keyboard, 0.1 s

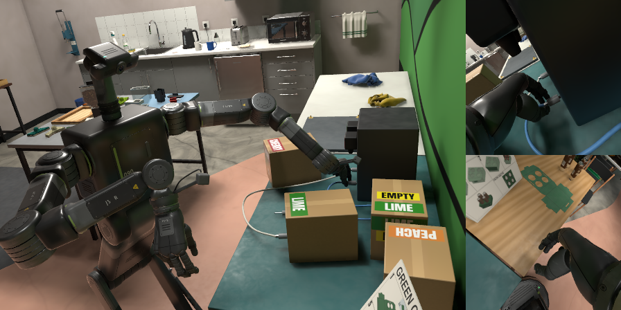R -173 602 751, 21 94 27, -8 30 -95, 32, tips 15 23 124, 24 71 125, 7 70 125, -10 40 66, -21 39 59. L 344 800 1382, 29 95 15, -33 25 -91, 8, tips 12 -32 124, 23 -56 126, 5 -54 126, -10 -41 57, -21 -40 52. Base. Camera 857, -5 42 91, 99 13 0

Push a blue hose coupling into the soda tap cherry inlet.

R> x1 L> d2 x8
